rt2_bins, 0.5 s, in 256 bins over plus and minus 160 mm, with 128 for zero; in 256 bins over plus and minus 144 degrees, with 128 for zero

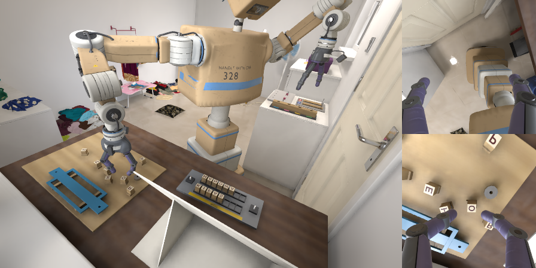R 173 -567 807, 0 0 -100, 62 78 0, 39, tips 0 -28 146, 0 28 147. L 310 201 1089, 0 0 -100, 0 -100 0, 126, tips 0 75 146, 0 -74 147. Base. Camera 701 -628 1292, -68 50 -54, 54 84 10

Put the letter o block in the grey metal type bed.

0 126 127 128 128 128 128 177 128 128 128 128 128 128 126 127 129 128 128 128 0 128 128 128 128 128 128 134 131 128
